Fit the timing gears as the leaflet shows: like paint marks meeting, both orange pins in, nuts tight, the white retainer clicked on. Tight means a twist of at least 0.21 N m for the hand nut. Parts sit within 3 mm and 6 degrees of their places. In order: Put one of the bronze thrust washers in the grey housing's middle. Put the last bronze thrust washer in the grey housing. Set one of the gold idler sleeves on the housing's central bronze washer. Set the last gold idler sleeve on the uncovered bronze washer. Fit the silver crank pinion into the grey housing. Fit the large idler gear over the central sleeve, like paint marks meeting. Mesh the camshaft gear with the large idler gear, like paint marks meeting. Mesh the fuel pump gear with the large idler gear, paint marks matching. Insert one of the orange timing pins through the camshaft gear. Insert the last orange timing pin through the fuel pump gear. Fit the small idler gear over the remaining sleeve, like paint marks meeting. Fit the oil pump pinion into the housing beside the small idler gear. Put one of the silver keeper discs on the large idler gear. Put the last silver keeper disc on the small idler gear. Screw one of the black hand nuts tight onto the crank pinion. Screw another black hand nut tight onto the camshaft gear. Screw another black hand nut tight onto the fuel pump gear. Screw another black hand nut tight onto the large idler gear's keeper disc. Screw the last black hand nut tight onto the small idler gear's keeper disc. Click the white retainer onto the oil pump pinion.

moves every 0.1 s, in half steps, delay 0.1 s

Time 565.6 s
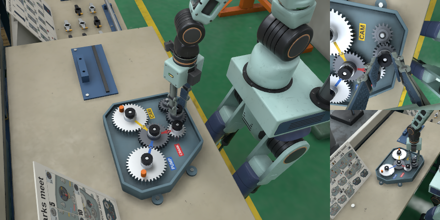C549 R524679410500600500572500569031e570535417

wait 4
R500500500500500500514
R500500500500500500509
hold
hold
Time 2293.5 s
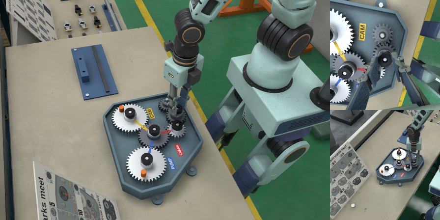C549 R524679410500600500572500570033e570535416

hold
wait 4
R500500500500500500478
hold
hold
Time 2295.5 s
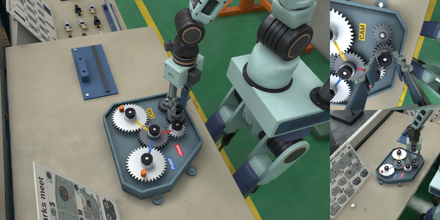C549 R524679410500600500572500570041e570535416

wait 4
R500500500500500500478
hold
hold
hold
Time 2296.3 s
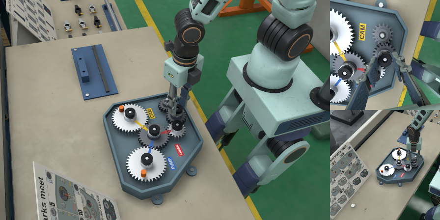C549 R524679410500600500572500570032e570535416

hold
hold
hold
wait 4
R500500500500500500515
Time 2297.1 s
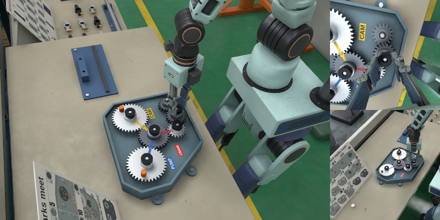C549 R524679410500600500572500570031e570535416

R500500500500500500509
hold
hold
hold
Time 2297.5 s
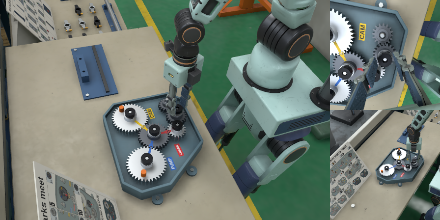C549 R524679410500600500572500570040e570535416

hold
hold
hold
R500500500500500500478
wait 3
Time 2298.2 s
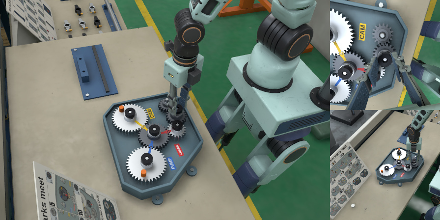C549 R524679410500600500572500570032e570535416

hold
hold
hold
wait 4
R500500500500500500515
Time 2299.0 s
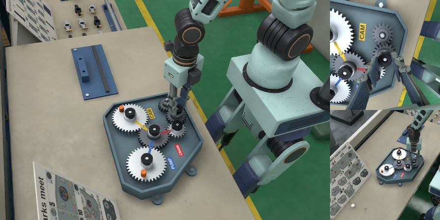C549 R524679410500600500572500570031e570535416

R500500500500500500509
hold
hold
hold
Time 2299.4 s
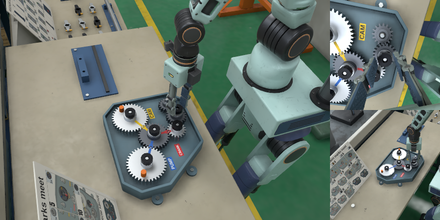C549 R524679410500600500572500570041e570535416

hold
hold
hold
R500500500500500500478
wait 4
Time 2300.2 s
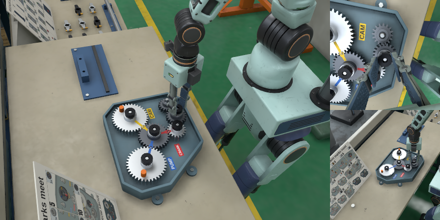C549 R524679410500600500572500570032e570535416

hold
hold
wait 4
R500500500500500500514
R500500500500500500509
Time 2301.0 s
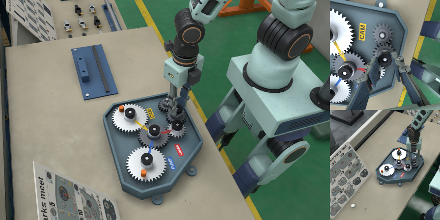C549 R524679410500600500572500570031e570535416

hold
hold
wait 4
R500500500500500500478
hold
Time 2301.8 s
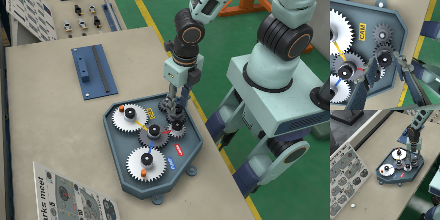C549 R524679410500600500572500570040e570535416

hold
hold
hold
hold
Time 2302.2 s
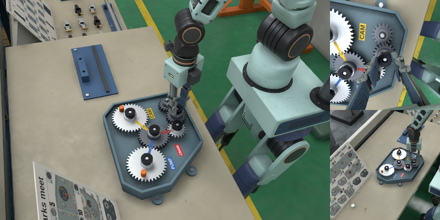C549 R524679410500600500572500570032e570535416

hold
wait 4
R500500500500500500514
R500500500500500500509
hold
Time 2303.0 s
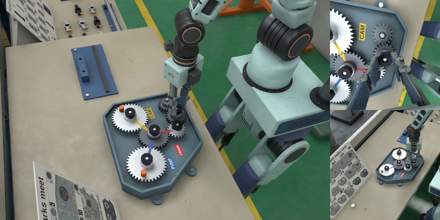C549 R524679410500600500572500570034e570535416

hold
hold
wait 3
R500500500500500500478
hold
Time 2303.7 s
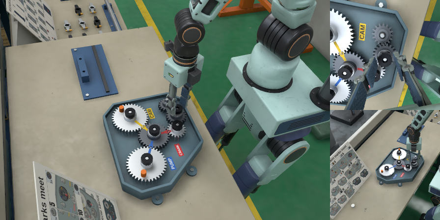C549 R524679410500600500572500570040e570535416

hold
hold
hold
hold
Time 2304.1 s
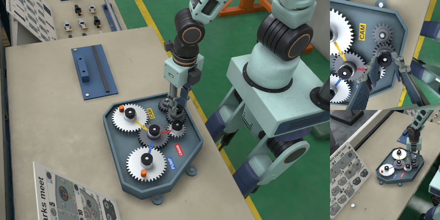C549 R524679410500600500572500570031e570535416

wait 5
R500500500500500500515
R500500500500500500509
hold
hold
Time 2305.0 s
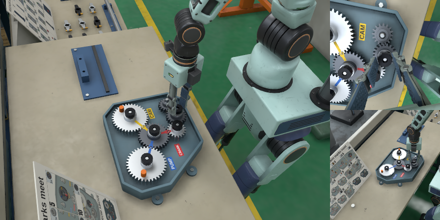C549 R524679410500600500572500570041e570535416

hold
hold
hold
hold
R500500500500500500478
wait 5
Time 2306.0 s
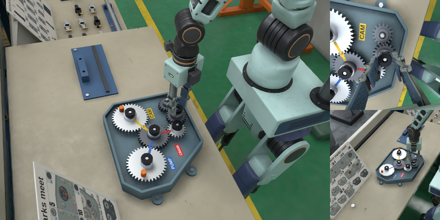C549 R524679410500600500572500570032e570535416

hold
hold
hold
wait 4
R500500500500500500515
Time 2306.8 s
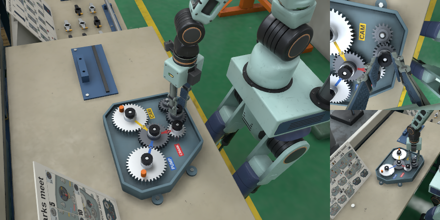C549 R524679410500600500572500570031e570535416

R500500500500500500509
hold
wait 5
R500500500500500500478
hold
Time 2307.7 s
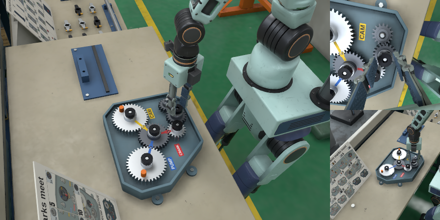C549 R524679410500600500572500570041e570535416

hold
hold
hold
hold
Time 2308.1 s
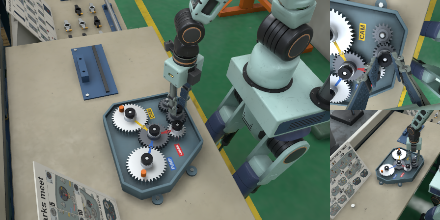C549 R524679410500600500572500570032e570535416

hold
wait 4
R500500500500500500514
R500500500500500500509
hold
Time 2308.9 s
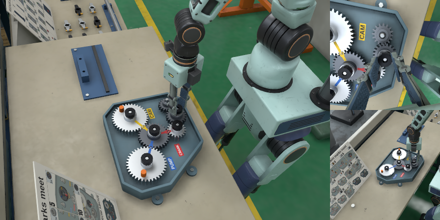C549 R524679410500600500572500570032e570535416

hold
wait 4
R500500500500500500478
hold
hold
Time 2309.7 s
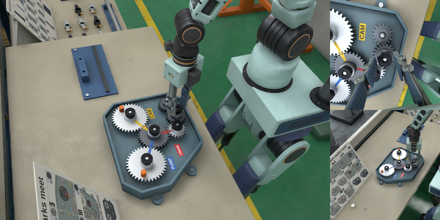C549 R524679410500600500572500570038e570535416

hold
hold
hold
hold
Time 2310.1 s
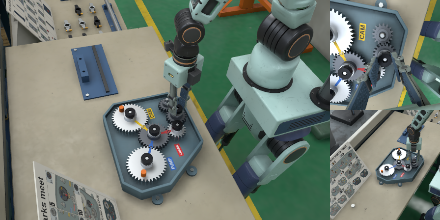C549 R524679410500600500572500570031e570535416

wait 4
R500500500500500500515
R500500500500500500509
hold
hold
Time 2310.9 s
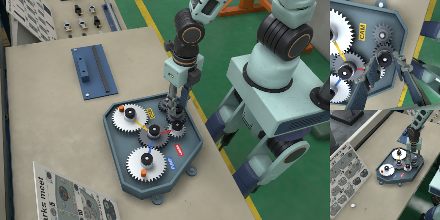C549 R524679410500600500572500570043e570535416

hold
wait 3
R500500500500500500478
hold
hold
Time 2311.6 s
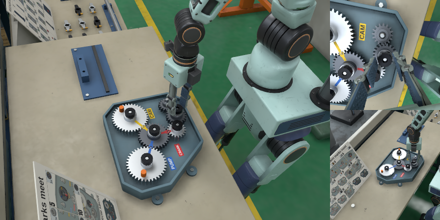C549 R524679410500600500572500570035e570535416

hold
hold
hold
hold
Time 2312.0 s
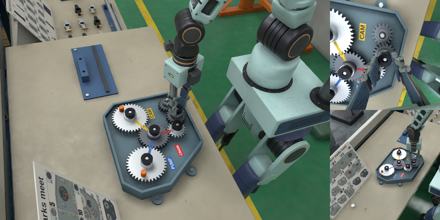C549 R524679410500600500572500570031e570535416

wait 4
R500500500500500500515
R500500500500500500509
hold
hold
hold
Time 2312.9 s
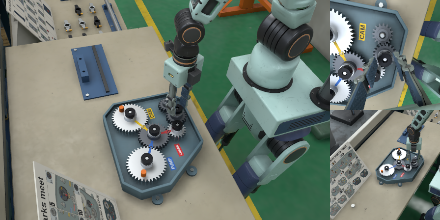C549 R524679410500600500572500570041e570535416

hold
hold
hold
R500500500500500500478
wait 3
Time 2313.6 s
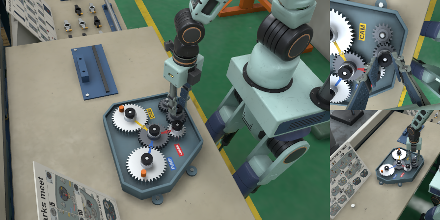C549 R524679410500600500572500570032e570535416

hold
hold
hold
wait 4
R500500500500500500514
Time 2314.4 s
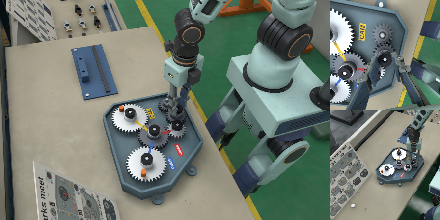C549 R524679410500600500572500570031e570535416

R500500500500500500509
hold
hold
hold
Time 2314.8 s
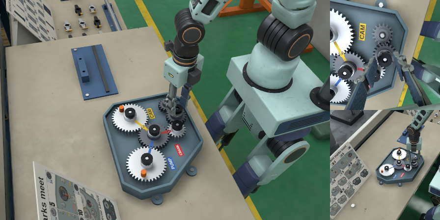C549 R524679410500600500572500570040e570535416

hold
hold
hold
R500500500500500500478
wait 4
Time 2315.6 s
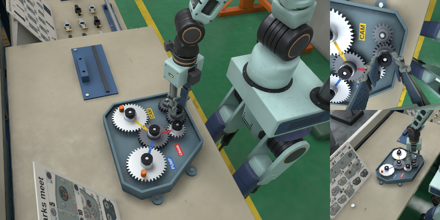C549 R524679410500600500572500570032e570535416

hold
hold
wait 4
R500500500500500500514
R500500500500500500509
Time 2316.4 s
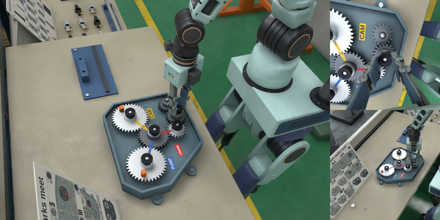C549 R524679410500600500572500570031e570535416

hold
hold
hold
hold
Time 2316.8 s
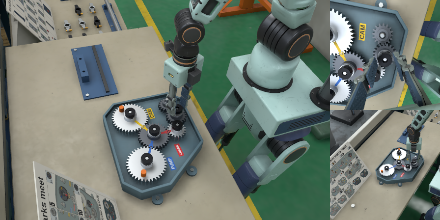C549 R524679410500600500572500570040e570535416

hold
hold
R500500500500500500478
hold
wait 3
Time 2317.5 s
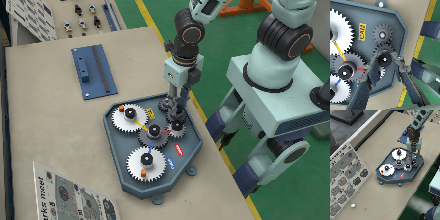C549 R524679410500600500572500570032e570535416

hold
hold
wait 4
R500500500500500500515
R500500500500500500509
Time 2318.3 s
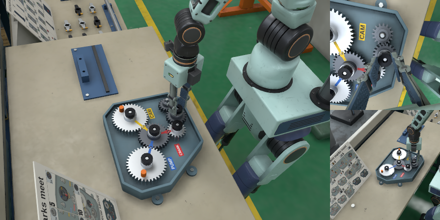C549 R524679410500600500572500570031e570535416

hold
hold
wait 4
R500500500500500500478
hold
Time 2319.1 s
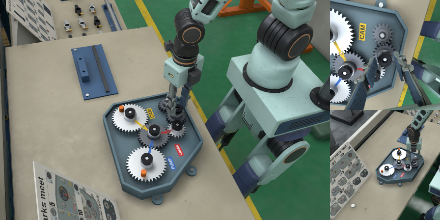C549 R524679410500600500572500570041e570535416

hold
hold
hold
hold
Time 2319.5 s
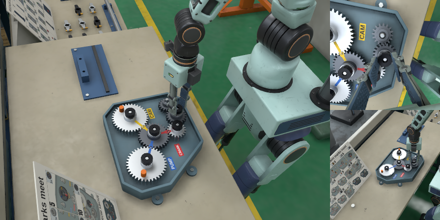C549 R524679410500600500572500570032e570535416

hold
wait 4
R500500500500500500515
R500500500500500500509
hold
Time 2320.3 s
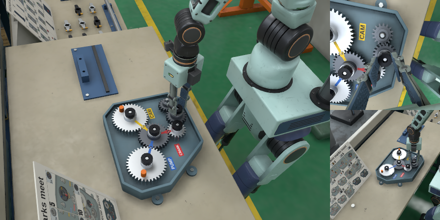C549 R524679410500600500572500570035e570535416

hold
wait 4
R500500500500500500478
hold
hold
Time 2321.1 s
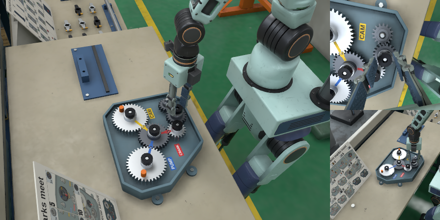C549 R524679410500600500572500570040e570535416

hold
hold
hold
hold
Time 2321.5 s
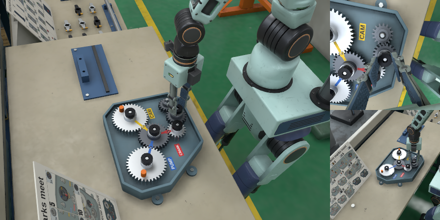C549 R524679410500600500572500570031e570535416

hold
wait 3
R500500500500500500514
R500500500500500500509
hold
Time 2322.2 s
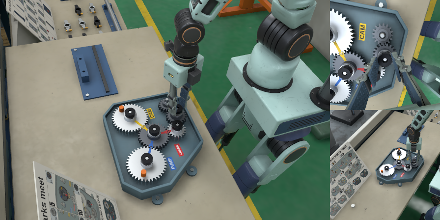C549 R524679410500600500572500570037e570535416

hold
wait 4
R500500500500500500478
hold
hold
